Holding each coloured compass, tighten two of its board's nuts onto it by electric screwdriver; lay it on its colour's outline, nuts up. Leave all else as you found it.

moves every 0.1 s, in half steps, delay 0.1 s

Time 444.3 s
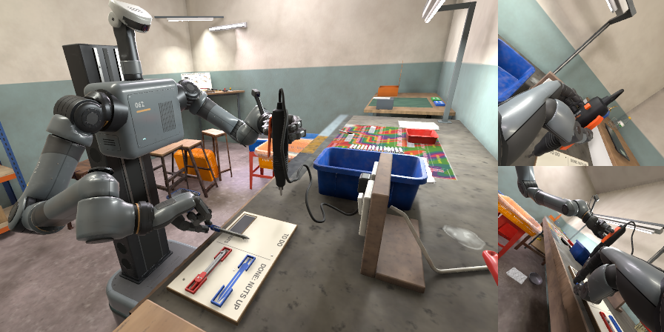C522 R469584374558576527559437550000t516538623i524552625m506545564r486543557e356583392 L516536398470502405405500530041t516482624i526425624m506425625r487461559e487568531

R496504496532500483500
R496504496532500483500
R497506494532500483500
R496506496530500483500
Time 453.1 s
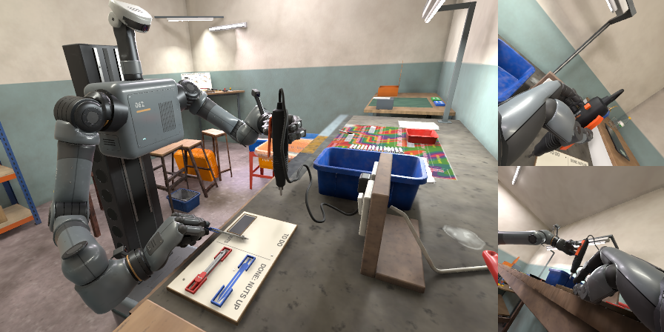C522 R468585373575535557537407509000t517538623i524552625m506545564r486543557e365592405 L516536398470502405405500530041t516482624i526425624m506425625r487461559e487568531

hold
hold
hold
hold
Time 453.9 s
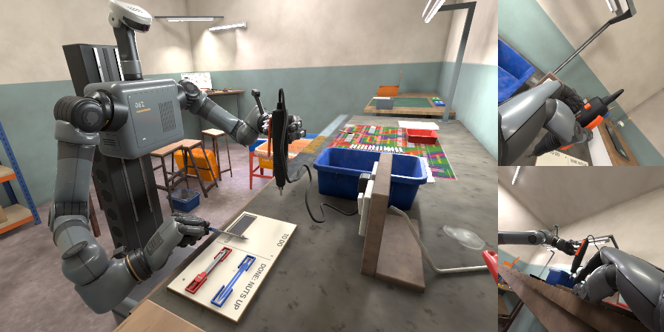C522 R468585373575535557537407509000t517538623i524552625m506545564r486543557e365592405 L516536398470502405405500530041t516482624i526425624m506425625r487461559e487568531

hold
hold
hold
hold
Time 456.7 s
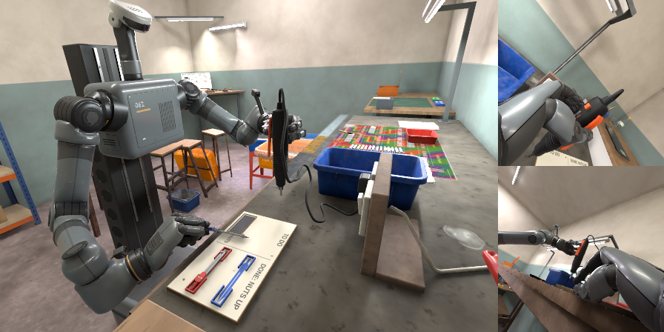C522 R468585373575535557537407509000t516538623i524552625m506545564r486543557e365592405 L516536398470502405405500530041t516482624i526425624m506425625r487461559e487568531

R498502500507506495500
R498504500512506495500
R498504500515506493500
R496504500515508493500
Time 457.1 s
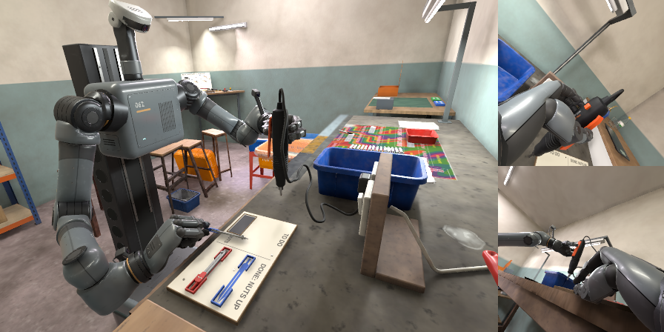C522 R468586373578529556534406502000t516538623i524552625m506545564r486543557e365593407 L516536398470502405405500530041t516482624i526425624m506425625r487461559e487568531

R496504500513508493500
R498502500511506493500
R498502500510504495500
R498504500506504497500
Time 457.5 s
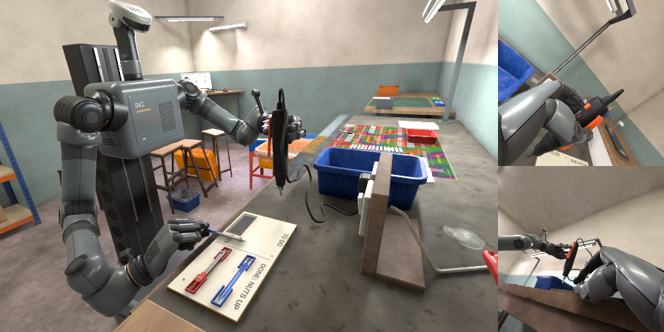C522 R468586372582519554529405490000t516538623i524552625m506545564r486543557e367595413 L516536398470502405405500530041t516482624i526425624m506425625r487461559e487568531

R498506500504502498500
R500504502
hold
hold
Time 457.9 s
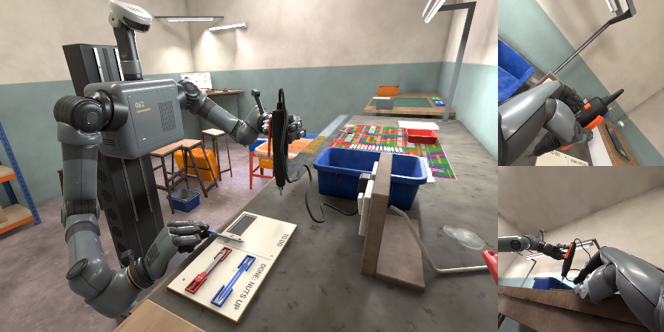C522 R467587372583517554528405488000t516538623i524552625m506545564r486543557e367595413 L516536398470502405405500530041t516482624i526425624m506425625r487461559e487568531

hold
hold
hold
hold
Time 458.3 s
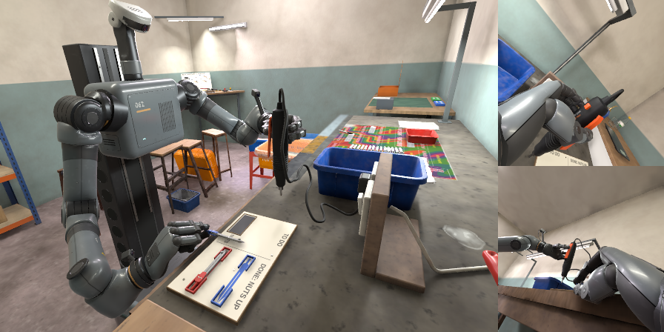C522 R467587372582517554528405488000t516538623i524552625m506545564r486543557e367595413 L516536398470502405405500530041t516482624i526425624m506425625r487461559e487568531

hold
hold
hold
hold
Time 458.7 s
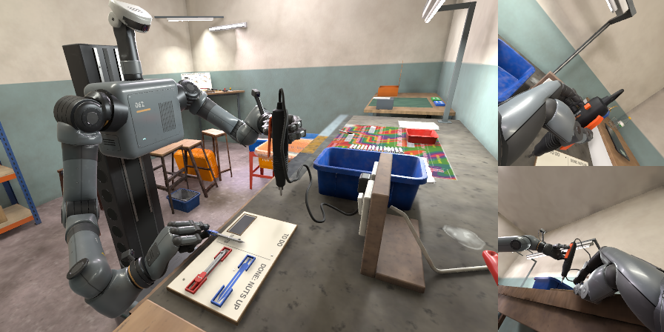C522 R467587372582517554528405488000t516538623i524552625m506545564r486543557e367595413 L516536398470502405405500530041t516482624i526425624m506425625r487461559e487568531

hold
hold
hold
hold
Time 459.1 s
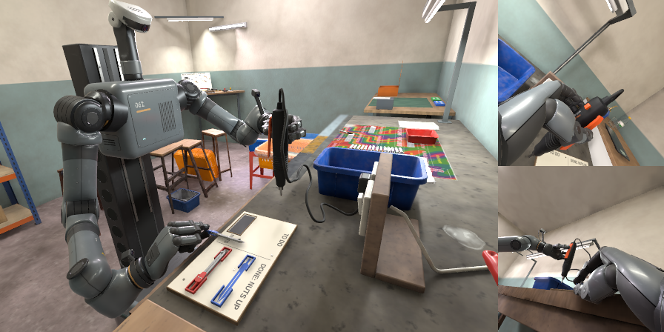C522 R467587372582517554528405488000t516538623i524552625m506545564r486543557e367595413 L516536398470502405405500530041t516482624i526425624m506425625r487461559e487568531

Rt503508497
hold
hold
hold
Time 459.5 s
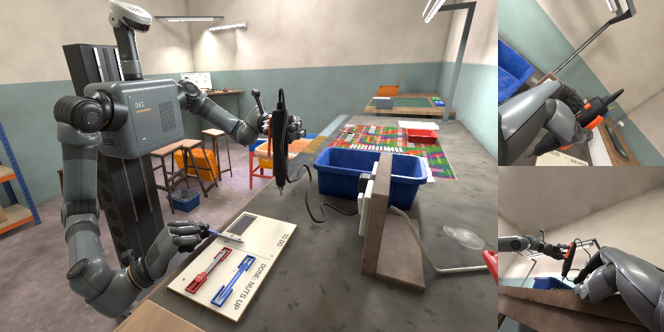C522 R468587372582517554528405488000t517538623i524552625m506545564r486543557e367595413 L516536398470502405405500530041t516482624i526425624m506425625r487461559e487568531

hold
hold
hold
hold
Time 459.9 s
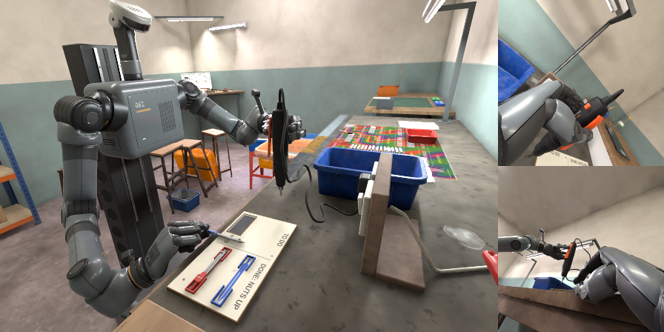C522 R468587372582517554528405488000t517538623i524552625m506545564r486543557e367595413 L516536398470502405405500530041t516482624i526425624m506425625r487461559e487568531

hold
hold
hold
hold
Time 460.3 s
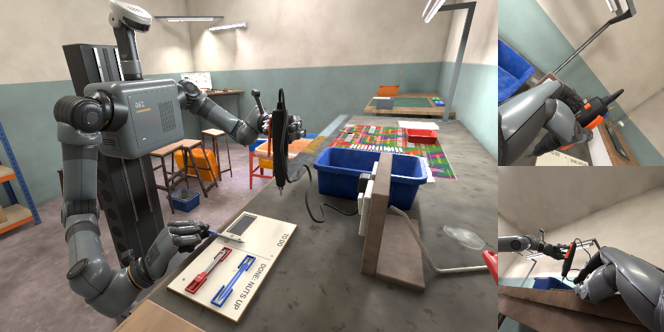C522 R468587372582517554528405488000t517538623i524552625m506545564r486543557e367595413 L516536398470502405405500530041t516482624i526425624m506425625r487461559e487568531

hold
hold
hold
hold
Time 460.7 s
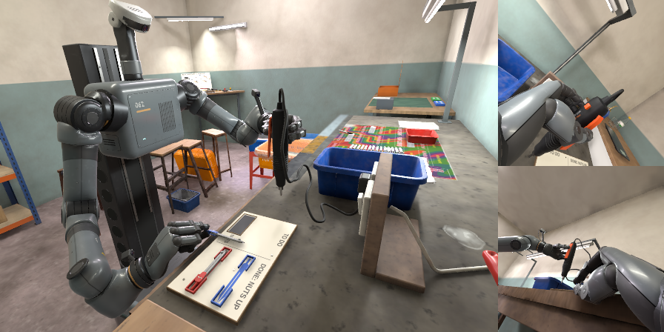C522 R468587372582517554528405488000t517538623i524552625m506545564r486543557e367595413 L516536398470502405405500530041t516482624i526425624m506425625r487461559e487568531

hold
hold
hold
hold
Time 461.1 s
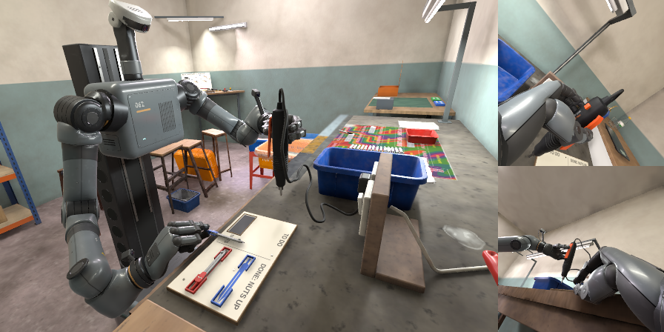C522 R468587372582517554528405488000t517538623i524552625m506545564r486543557e367595413 L516536398470502405405500530041t516482624i526425624m506425625r487461559e487568531

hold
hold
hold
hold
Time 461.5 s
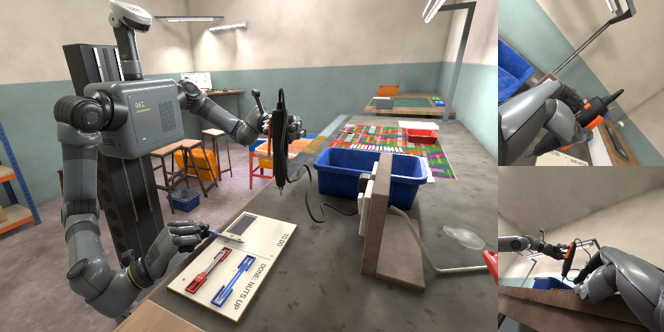C522 R468587372582517554528405488000t517538623i524552625m506545564r486543557e367595413 L516536398470502405405500530041t516482624i526425624m506425625r487461559e487568531

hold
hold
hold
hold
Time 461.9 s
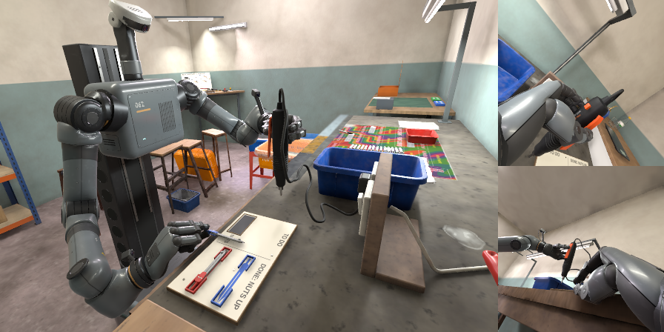C522 R468587372582517554528405488000t517538623i524552625m506545564r486543557e367595413 L516536398470502405405500530041t516482624i526425624m506425625r487461559e487568531

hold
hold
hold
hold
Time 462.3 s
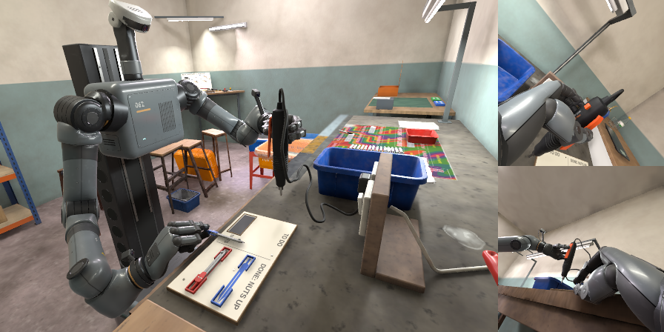C522 R468587372582517554528405488000t517538623i524552625m506545564r486543557e367595413 L516536398470502405405500530041t516482624i526425624m506425625r487461559e487568531

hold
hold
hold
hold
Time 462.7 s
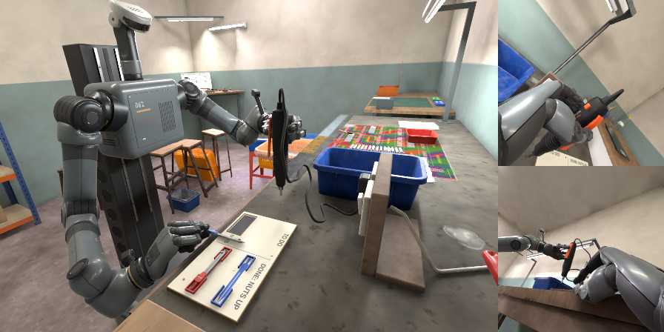C522 R468587372582517554528405488000t517538623i524552625m506545564r486543557e367595413 L516536398470502405405500530041t516482624i526425624m506425625r487461559e487568531

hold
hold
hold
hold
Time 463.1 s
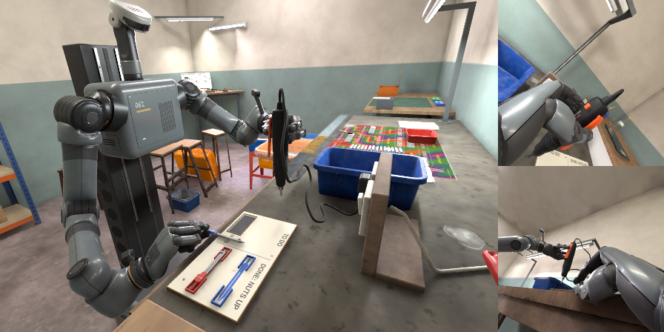C522 R468587372582517554528405488000t517538623i524552625m506545564r486543557e367595413 L516536398470502405405500530041t516482624i526425624m506425625r487461559e487568531

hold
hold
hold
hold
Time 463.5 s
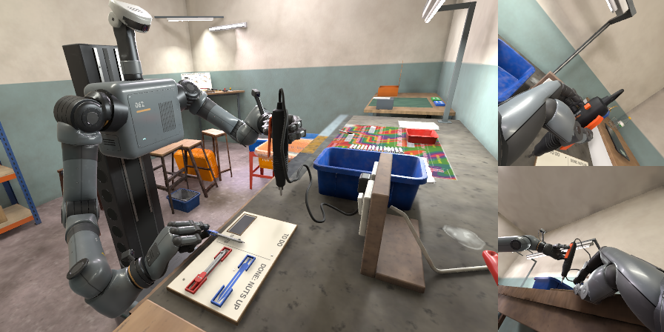C522 R468587372582517554528405488000t517538623i524552625m506545564r486543557e367595413 L516536398470502405405500530041t516482624i526425624m506425625r487461559e487568531

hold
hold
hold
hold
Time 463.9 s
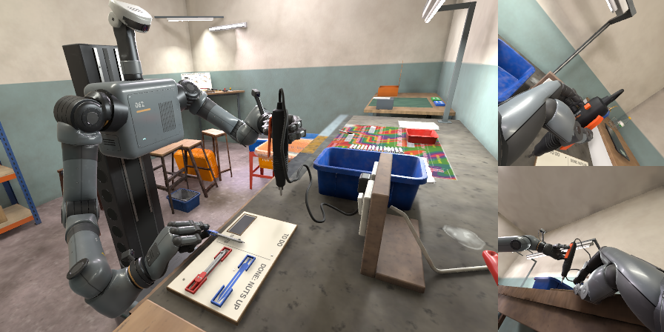C522 R468587372582517554528405488000t517538623i524552625m506545564r486543557e367595413 L516536398470502405405500530041t516482624i526425624m506425625r487461559e487568531

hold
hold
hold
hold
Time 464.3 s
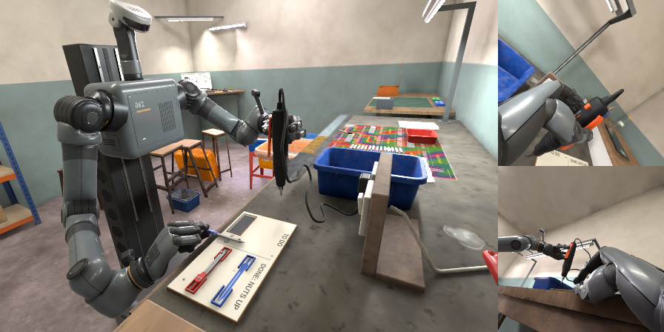C522 R468587372582517554528405488000t517538623i524552625m506545564r486543557e367595413 L516536398470502405405500530041t516482624i526425624m506425625r487461559e487568531

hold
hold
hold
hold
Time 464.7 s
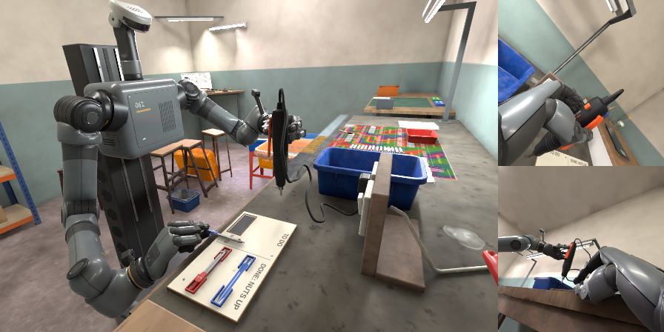C522 R468587372582517554528405488000t517538623i524552625m506545564r486543557e367595413 L516536398470502405405500530041t516482624i526425624m506425625r487461559e487568531

Rt502504499i500495498
Rt500501500i500499500
Rt500499500i500501500
Rt500499500i500501500
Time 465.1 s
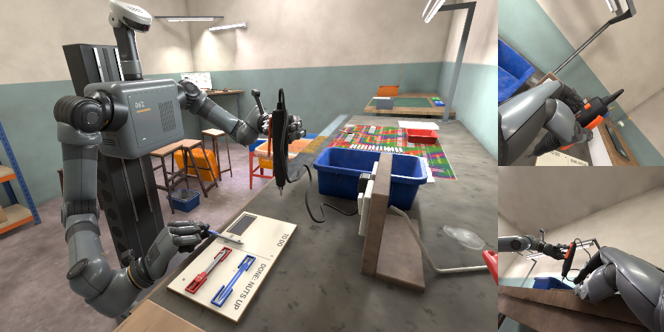C522 R467587372582517554528405488000t516537623i524553625m506545564r486543557e367595413 L516536398470502405405500530041t516482624i526425624m506425625r487461559e487568531

Rt500498500i500502500
Rt500498500i500503500
Rt500493500i501509500m500499503r500499503
Rt501493500m500499507r500498506
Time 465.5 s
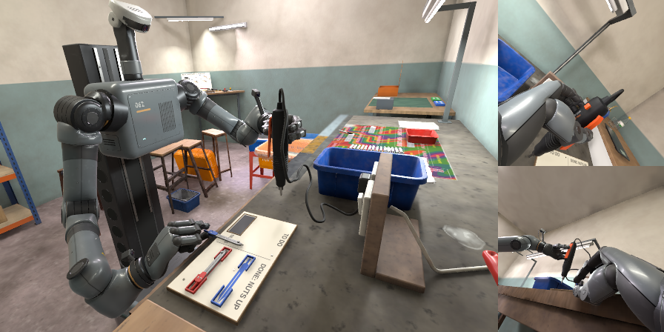C522 R468587372582517554528405488001t516533623i524557625m506544564r487542558e367595413 L516536398470502405405500530041t516482624i526425624m506425625r487461559e487568531

Rm500499507r500498506
Rt500499500m500500506r500499505
Rm500500504r500500504
Rm500500503r500500503
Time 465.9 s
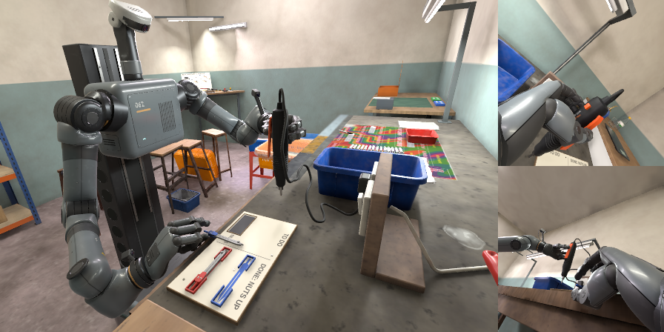C522 R468587372582517554528405488008t517529623i525563625m506544573r487540565e367595413 L516536398470502405405500530041t516482624i526425624m506425625r487461559e487568531

hold
hold
hold
R496498502
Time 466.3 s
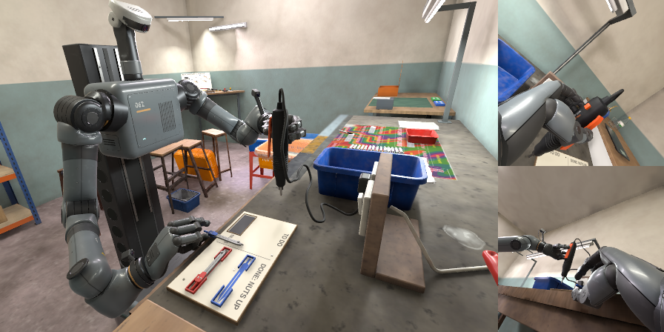C522 R468587372582517554528405488007t517529623i525563625m506543574r487540566e367595413 L516536398470502405405500530041t516482624i526425624m506425625r487461559e487568531

R492498503
R483500507
R477498508
R473494508
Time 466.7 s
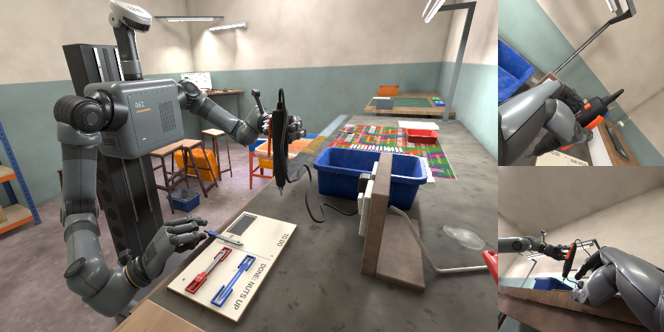C522 R465587373583517554528405488007t517529623i525563625m506543574r487540567e365595415 L516536398470502405405500530041t516482624i526425624m506425625r487461559e487568531

R473494506
R478494504e480496504
R484494501
hold
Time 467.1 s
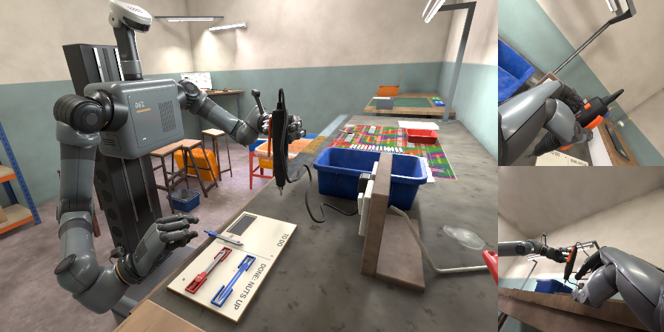C522 R460586374583518554528405488007t517529623i525563625m506543574r487540566e361595417 L516536398470502405405500530041t516482624i526425624m506425625r487461559e487568531

hold
hold
hold
hold
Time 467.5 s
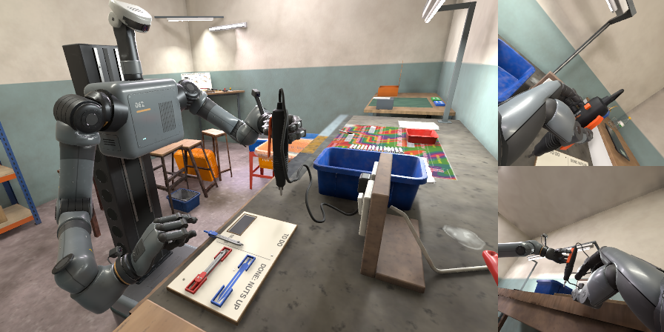C522 R460586374582517554528405488007t517529623i525563625m506543574r487540567e361594416 L516536398470502405405500530041t516482624i526425624m506425625r487461559e487568531

hold
hold
hold
hold
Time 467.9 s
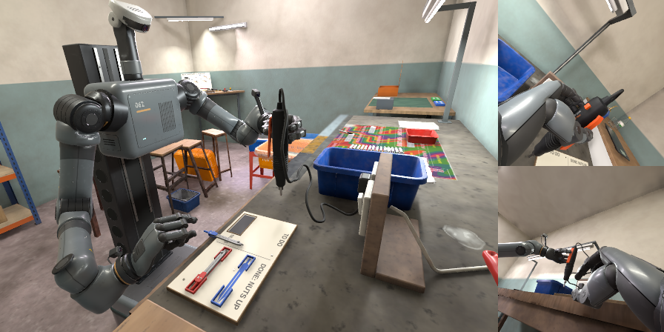C522 R460586374582517554528405488007t517529623i525563625m506543574r487540567e361594416 L516536398470502405405500530041t516482624i526425624m506425625r487461559e487568531

hold
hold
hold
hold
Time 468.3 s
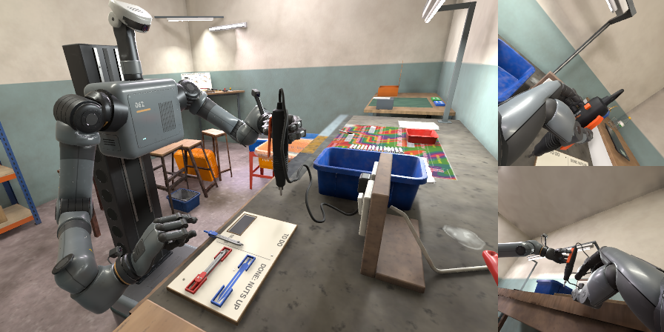C522 R460586374582517554528405488007t517529623i525563625m506543574r487540566e361594416 L516536398470502405405500530041t516482624i526425624m506425625r487461559e487568531

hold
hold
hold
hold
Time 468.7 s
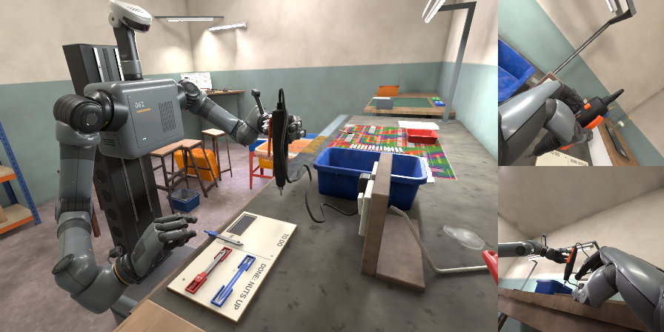C522 R460586374582517554528405488007t517529623i525563625m506543574r487540566e361594416 L516536398470502405405500530041t516482624i526425624m506425625r487461559e487568531

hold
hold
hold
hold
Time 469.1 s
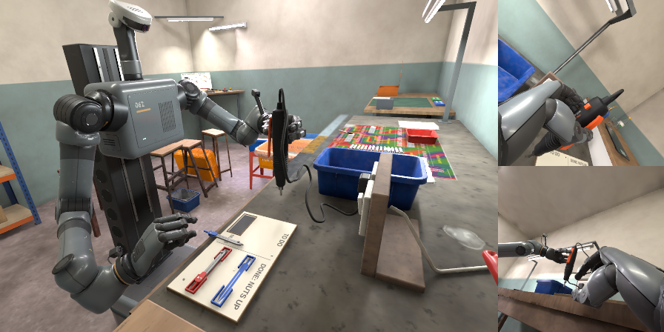C522 R460586374582517554528405488007t517529623i525563625m506543574r487540566e361594416 L516536398470502405405500530041t516482624i526425624m506425625r487461559e487568531

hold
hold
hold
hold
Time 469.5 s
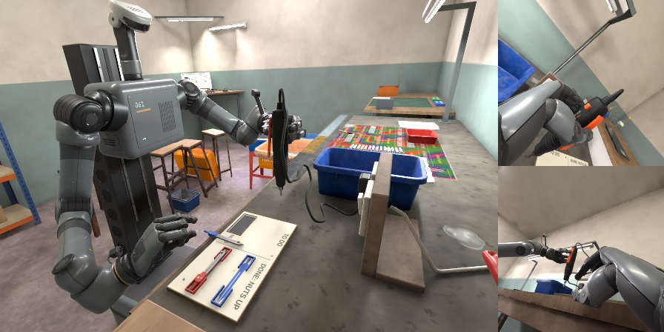C522 R460586374582517554528405488007t517529623i525563625m506543574r487540566e361594416 L516536398470502405405500530041t516482624i526425624m506425625r487461559e487568531

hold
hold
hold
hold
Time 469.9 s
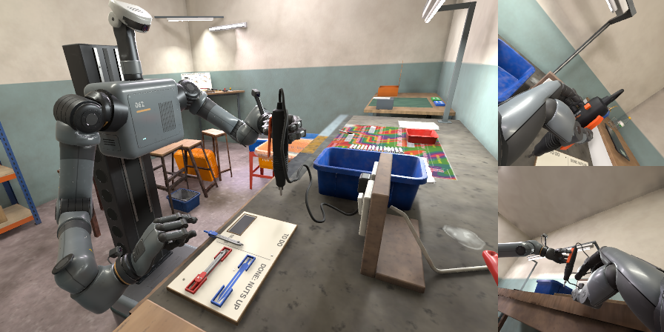C522 R460586374582517554528405488007t517529623i525563625m506543574r487540567e361594416 L516536398470502405405500530041t516482624i526425624m506425625r487461559e487568531

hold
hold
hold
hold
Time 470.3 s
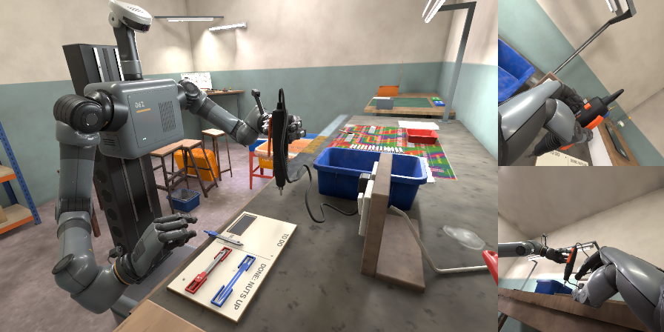C522 R460586374582517554528405488007t517529623i525563625m506543574r487540567e361594416 L516536398470502405405500530041t516482624i526425624m506425625r487461559e487568531

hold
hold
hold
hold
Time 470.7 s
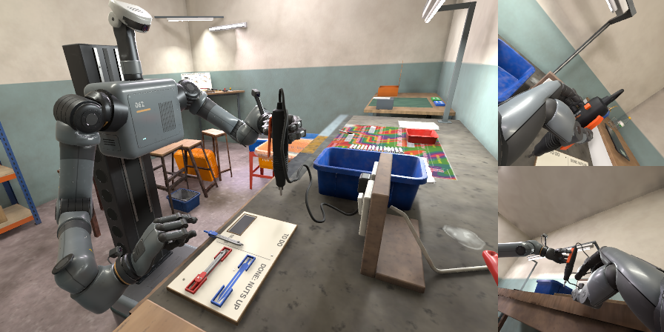C522 R460586374582517554528405488007t517529623i525563625m506543574r487540566e361594416 L516536398470502405405500530041t516482624i526425624m506425625r487461559e487568531

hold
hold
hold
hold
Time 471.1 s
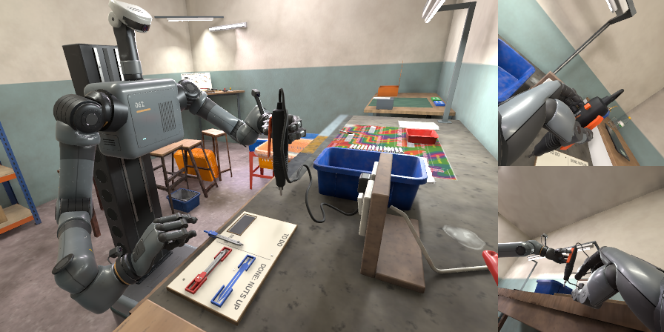C522 R460586374582517554528405488007t517529623i525563625m506543574r487540566e361594416 L516536398470502405405500530041t516482624i526425624m506425625r487461559e487568531

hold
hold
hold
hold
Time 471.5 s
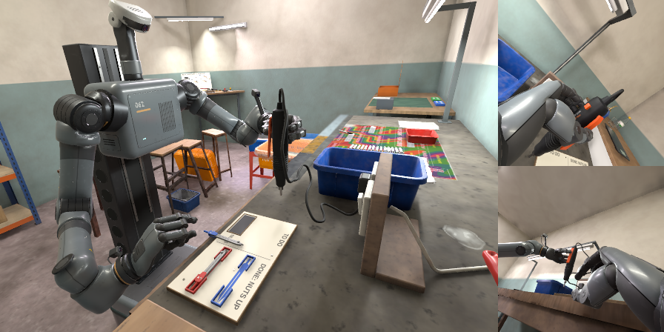C522 R460586374582517554528405488007t517529623i525563625m506543574r487540567e361594416 L516536398470502405405500530041t516482624i526425624m506425625r487461559e487568531

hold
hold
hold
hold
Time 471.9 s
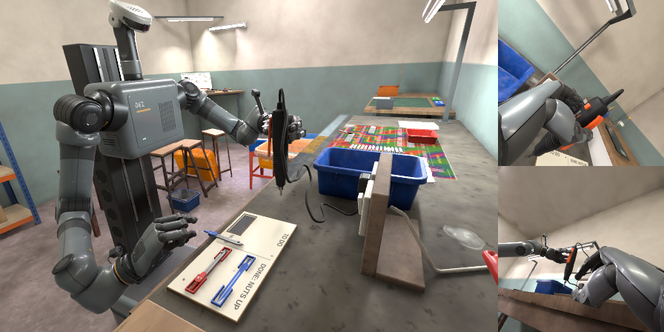C522 R460586374582517554528405488007t517529623i525563625m506543574r487540566e361594416 L516536398470502405405500530041t516482624i526425624m506425625r487461559e487568531

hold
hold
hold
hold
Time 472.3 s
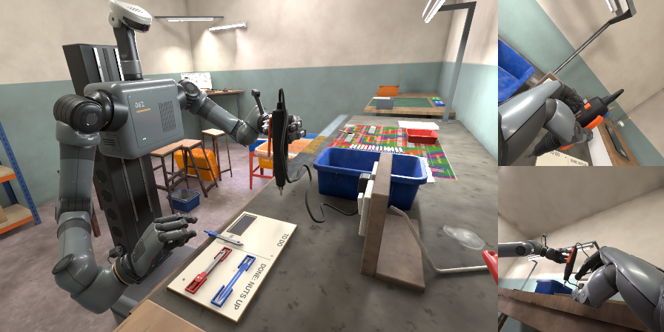C522 R460586374582517554528405488007t517529623i525563625m506543574r487540567e361594416 L516536398470502405405500530041t516482624i526425624m506425625r487461559e487568531

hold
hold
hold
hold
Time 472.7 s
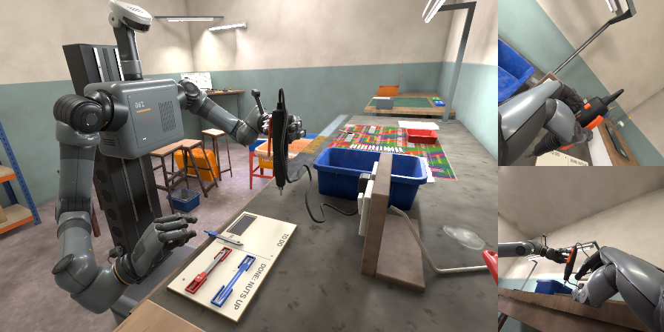C522 R460586374582517554528405488007t517529623i525563625m506543574r487540566e361594416 L516536398470502405405500530041t516482624i526425624m506425625r487461559e487568531

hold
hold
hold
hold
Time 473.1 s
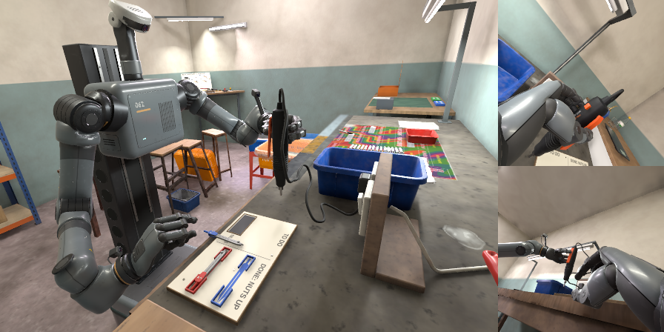C522 R460586374582517554528405488007t517529623i525563625m506543574r487540567e361594416 L516536398470502405405500530041t516482624i526425624m506425625r487461559e487568531

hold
Rt500497501i500505501
Rt500486502i502517502
Rt500472502i503531501
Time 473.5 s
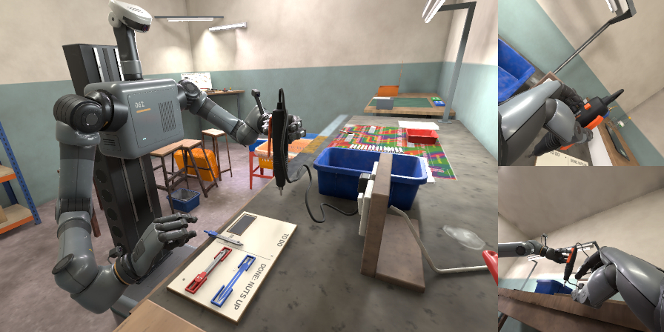C522 R460586374582517554528405488015t516524624i526570627m506543574r487540567e361594416 L516536398470502405405500530041t516482624i526425624m506425625r487461559e487568531

Rt500467499i503533498
Rt500472496i502524496
hold
hold
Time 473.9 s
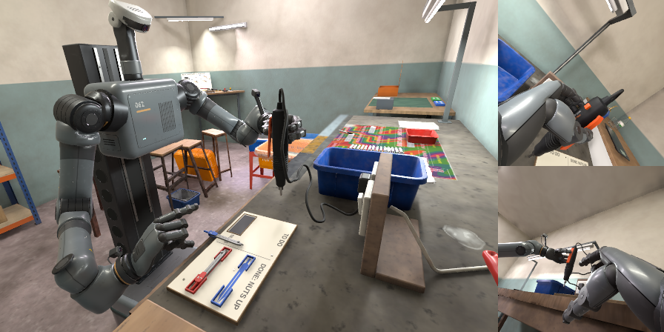C522 R460586374582517554528405488065t516491623i529603625m506543574r487540567e361594416 L516536398470502405405500530041t516482624i526425624m506425625r487461559e487568531

hold
Rt501499500
hold
hold
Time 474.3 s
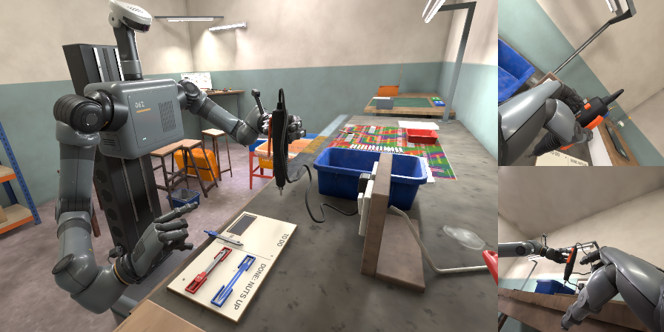C522 R460586374582517554528405488071t517487622i529605624m506543574r487540566e361594416 L516536398470502405405500530041t516482624i526425624m506425625r487461559e487568531

R500490500493498505500t500505501i499491501
R502482500487496511500t500510502i499486501
R502476500483494515500t500515502i499486498
R502472500478494518500i499487491
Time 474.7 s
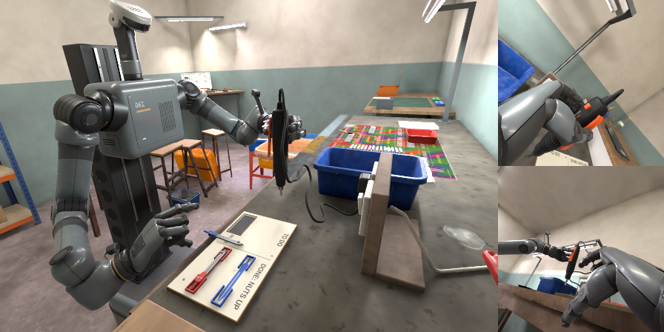C522 R460583374579527554535406497055t517495623i528591624m506543574r487540567e358593413 L516536398470502405405500530041t516482624i526425624m506425625r487461559e487568531

R504468498478492520500i499487485
R504468500478492520500i499489487
R504468500478492520500t499501496i499490494
R504470500476492520500t500506491i499490499
